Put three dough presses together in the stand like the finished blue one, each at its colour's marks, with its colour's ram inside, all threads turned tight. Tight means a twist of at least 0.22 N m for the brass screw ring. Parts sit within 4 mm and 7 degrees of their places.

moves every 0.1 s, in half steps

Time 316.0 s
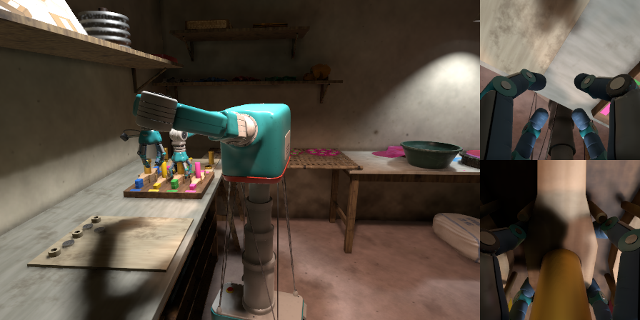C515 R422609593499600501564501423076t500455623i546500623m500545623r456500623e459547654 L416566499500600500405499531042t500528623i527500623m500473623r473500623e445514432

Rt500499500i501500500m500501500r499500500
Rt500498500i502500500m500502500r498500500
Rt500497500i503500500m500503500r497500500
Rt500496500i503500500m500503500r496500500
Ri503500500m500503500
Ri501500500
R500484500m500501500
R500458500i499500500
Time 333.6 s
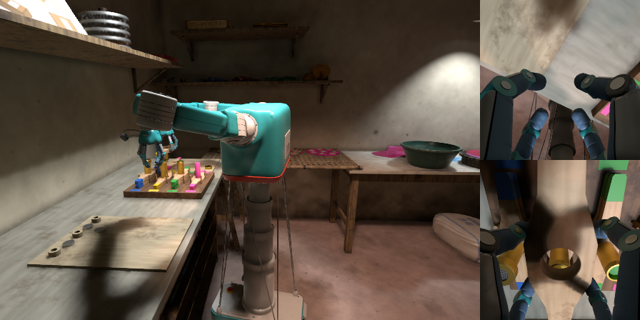C515 R401578608500600500564500423075t500455623i546500623m500544623r456500623e457528653 L416566499500600500405499531042t500528623i527500623m500473623r473500623e445514432

R492508416
R496528446
R499540479
R501526497
R502506499
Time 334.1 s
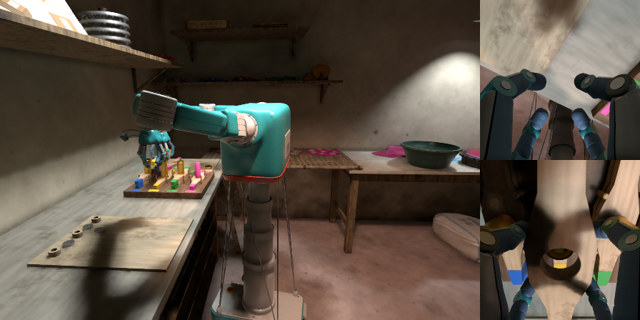C515 R399585596500600500564500423075t500456623i546500623m500544623r456500623e454531643 L416566499500600500405500531042t500528623i527500623m500473623r473500623e445514432

hold
hold
R501506502
R500516500
R502520499
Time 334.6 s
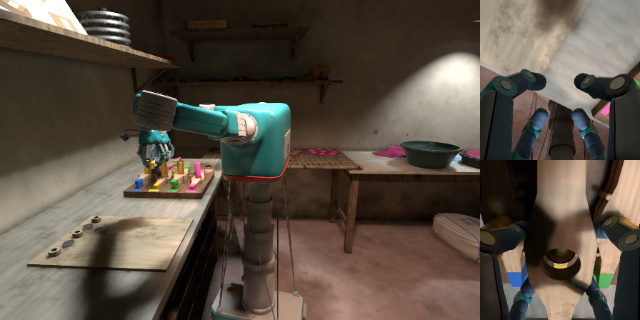C515 R399587596499600500564500423075t500456623i546500623m500544623r456500623e454532643 L416566499500600500405499531042t500528623i527500623m500473623r473500623e445514432

R502516499
R502508499
hold
hold
hold
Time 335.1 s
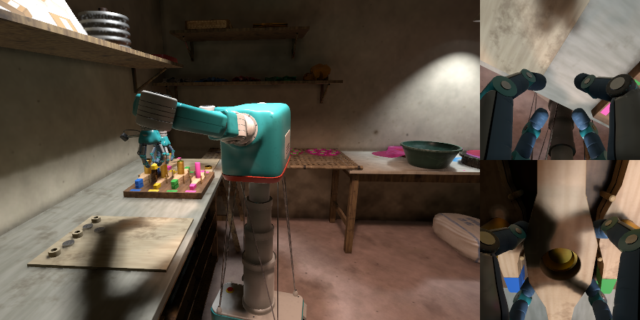C515 R399590595499600500564500423075t500456623i546500623m500544623r456500623e454534643 L416566499500600500405499531042t500528623i527500623m500473623r473500623e445514432

R503518501
R503540501
R502550499
R502546499
R504526499
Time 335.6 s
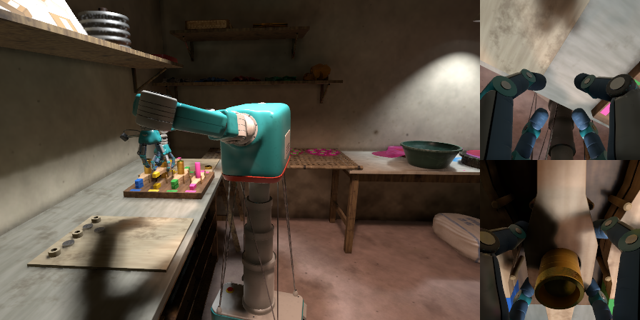C515 R399601596500600500564500423075t500456623i546500623m500544623r456500623e454539643 L416566499500600500405500531042t500528623i527500623m500473623r473500623e445514432

hold
hold
hold
R503500501
R502504499501500502500
R502506499m499471493
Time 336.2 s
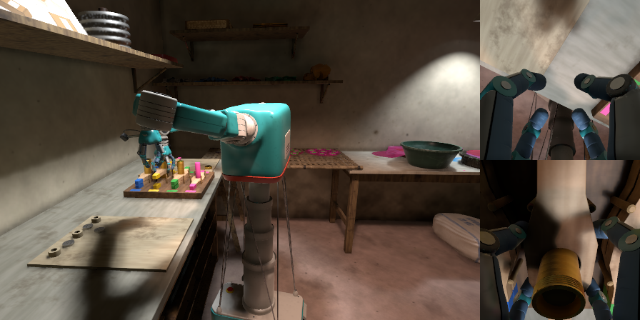C515 R399602596499600500564501423075t500456623i546500623m500544623r456500623e454540643 L416566499500600500405499531042t500528623i527500623m500473623r473500623e445514432

R502506499t500518496m499471492
R502508499m499471492
R502508499m499471493
R502508499m499471492
R502508499m499471492
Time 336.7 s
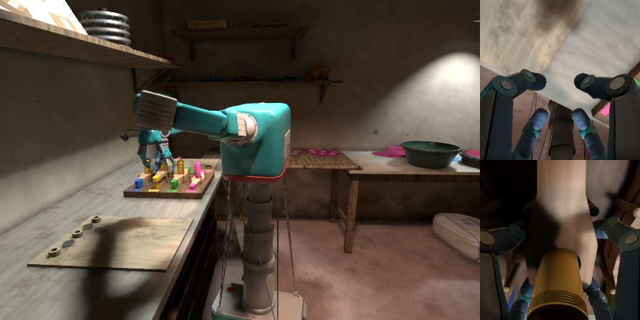C515 R400605596499600500564501423075t500455623i546500623m500544623r456500623e454542643 L416566499500600500405499531042t500528623i527500623m500473623r473500623e445514432

R502506499m499471492
R502506499m499471492
R502508499m499471492
R502508499m499471492
R502506499m498471492
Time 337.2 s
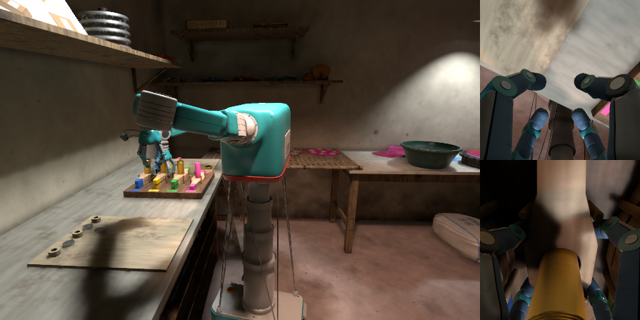C515 R400608596499600500564501423075t500455623i546500623m500544623r456500623e454544642 L416566499500600500405499531042t500528623i527500623m500473623r473500623e445514432

R502506499m498471492
R502506499m498471492
Rm498471492
Rm498471492
Rm498471492
Rm498471492
Rt500510499i484500498m499485498r515500498 L492504496500502500500t500503500i504500500m500496500r496500500
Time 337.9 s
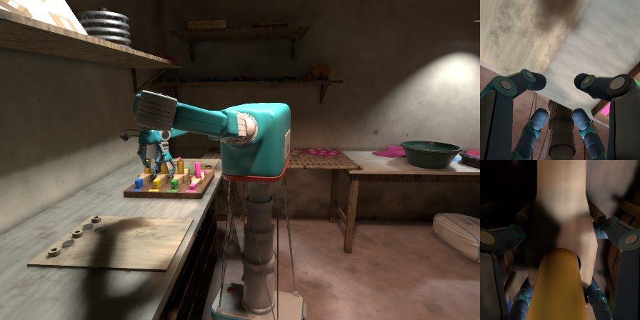C515 R400609596499600500564501423075t500455623i546500623m500544623r456500623e455544642 L416566499500600500405499531042t500528623i527500623m500473623r473500623e445514432

Rt500499500i500500501m500500501r501500500 L476518491500506500500
Rt500499500i501500500m500501500r499500500 L459536485500512500500
Rt500498500i502500500m500502500r498500500 L441550478500516500500
Rt500497500i503500500m500503500r497500500 L430558476500518500500
Rt500496500i503500500m500503500r497500500 L428560474500520500500
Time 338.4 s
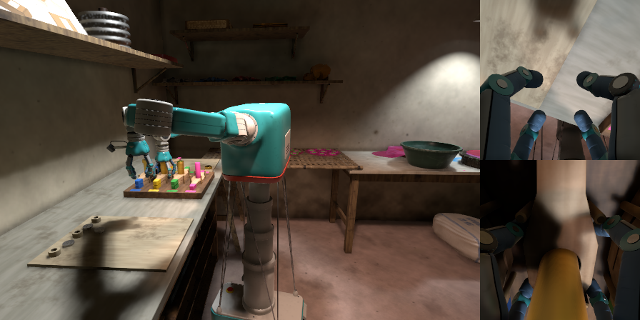C515 R400610595499600500564501423081t500452623i549500623m500547623r453500623e455544642 L403578494500600500409500542048t500531623i531500623m500469623r469500623e442519433

Rr497500500 L428560474500520500500
Rt500499500i501500500m500502500 L429558474499520503500
R502482499r498500500 L430558476499520503500
R502458499 L430560476501520502500
R503430501 L429560474501518502500
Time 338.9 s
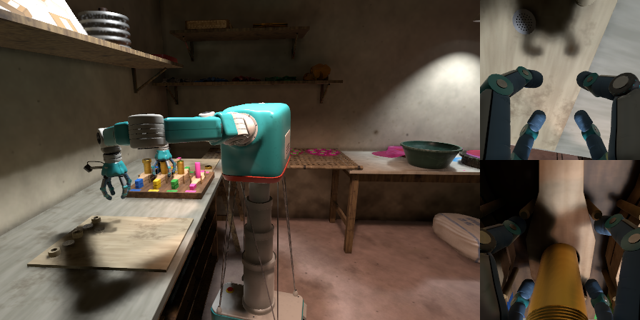C515 R400606596499600500564501423086t500450623i551500623m500550623r450500623e454542643 L383595488500600500419500559049t500531623i531500623m500469623r469500623e435529438

R508406504501498497500 L429560474500518500500
R522402520501496497500 L430558476500520500500
R544416540499490498500 L429558474501520502500
R561440559499486498500 L437550477499518503500
R571462570500484500500 L452538483499514503500
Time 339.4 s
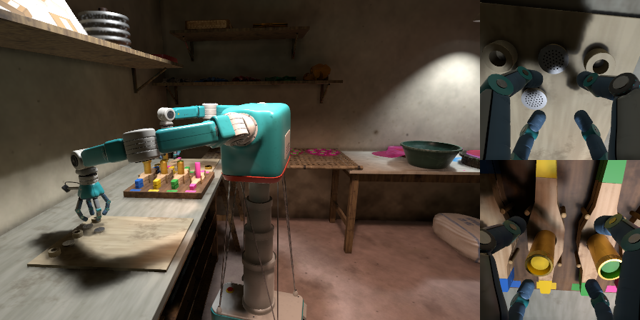C515 R408584604500600500569500428086t500450623i551500623m500550623r450500623e458530656 L363612481501600500431501572049t500531623i531500623m500469623r469500623e426541449

R577474575500482500500 L471522489501508502500
R579476574500480500500
R576476573502482499500
R577478575501482497500 L502496499
R577476575499482498500
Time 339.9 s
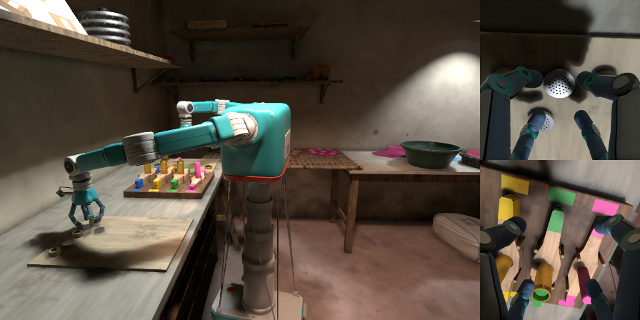C515 R428578625499600500581501441086t500450623i551500623m500550623r450500623e475527680 L359615479501600500433500575049t500531623i531500623m500469623r469500623e425544453

R577478575499482498500
R576476573500482500500
R576476573502482499500
R577478575502480499500
R577478575499480498500
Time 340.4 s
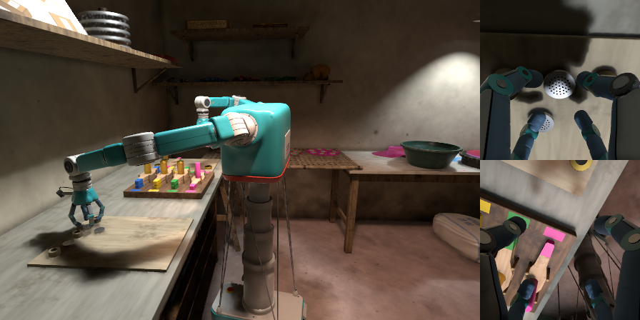C515 R449572646499600500590501456086t500450623i551500623m500550623r450500623e501522696 L359615479501600500433500574049t500531623i531500623m500469623r469500623e425544453

R569480565499484498500
R554482551500488500500
R535488532502492499500
R515494514
hold
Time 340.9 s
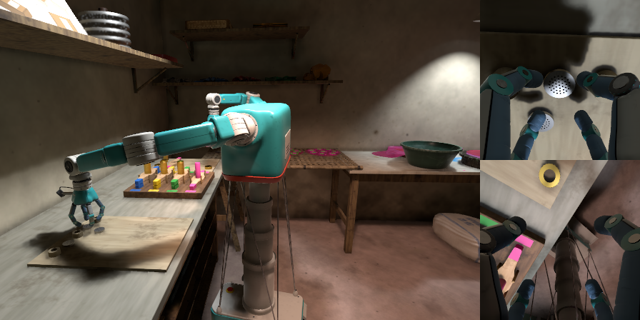C515 R462569658500600500594500466086t500450623i551500623m500550623r450500623e520518701 L360615479500600500433500574049t500531623i531500623m500469623r469500623e425544453

hold
hold
L496506499
L491518499
L494522500
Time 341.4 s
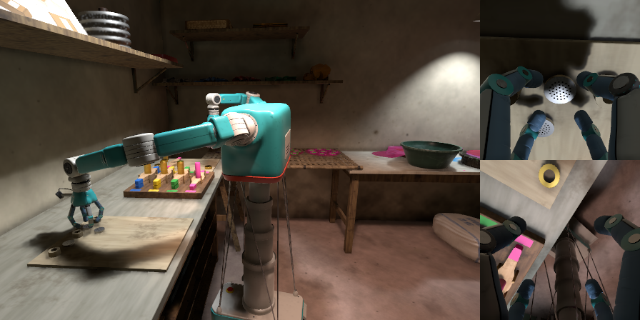C515 R462569658500600501594500466086t500450623i551500623m500550623r450500623e519518700 L358617479501600500433500574049t500531623i531500623m500469623r469500623e424545454

L498518501
L500510500499500503500
hold
hold
hold
Lt500496500i496500500m500504500r507500500
